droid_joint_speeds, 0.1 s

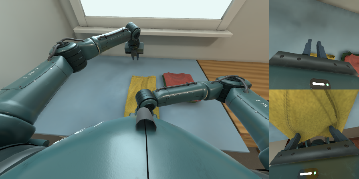R joints 70 19 -96 125 84 -85 105, 198 -15 20, -31 1 -95, 2 -100 -2, 100. L joints 84 8 -82 51 68 -74 44, 669 50 112, 37 -5 -93, -2 -100 4, 19. Torso joints 354. Base. Head 5 52. Camera 104 7 475, 61 5 -79, 9 -100 0

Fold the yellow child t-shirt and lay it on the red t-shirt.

[0.05, -0.02, 0.05, 0.02, 0.08, -0.04, -0.13, 0.09, -0.02, 0.08, 0.03, 0.11, 0.06, 0.00, -0.24, 0.83, 0.000, 0.000, 0.000, 0.00, 0.00, 0.00]
